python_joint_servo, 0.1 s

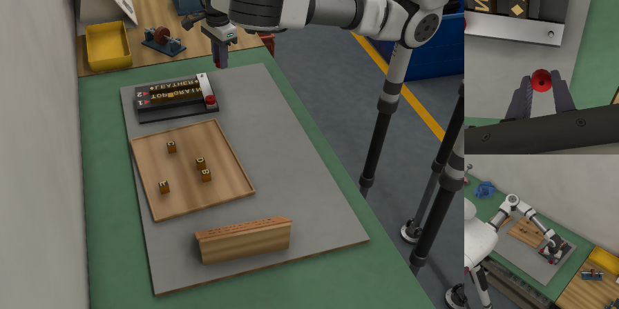R joints -11 107 103 112 78 71 -115, 579 -314 79, 0 -1 -100, 32 -95 1, 26. Torso joints 626. Base. Camera 822 780 772, -17 -71 -68, -96 26 -3
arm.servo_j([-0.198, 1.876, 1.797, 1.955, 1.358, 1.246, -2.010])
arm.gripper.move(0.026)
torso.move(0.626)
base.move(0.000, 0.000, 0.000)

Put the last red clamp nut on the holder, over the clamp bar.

arm.servo_j([-0.181, 1.892, 1.832, 1.873, 1.327, 1.228, -2.414])
arm.gripper.move(0.000)
